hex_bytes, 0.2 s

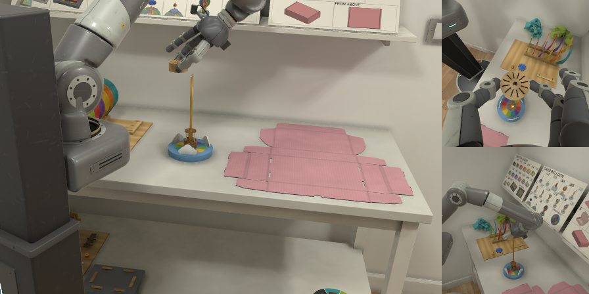R -107 357 1424, -71 69 -11, -18 -3 98, 55, tips 0 -41 176, 30 95 176, 0 37 178, -30 98 175. Base. Camera 666, 2 41 91, 100 -5 0

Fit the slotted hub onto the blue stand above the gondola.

7637FB77B8128017EEBE5800800800800800800800800800800800800800800800
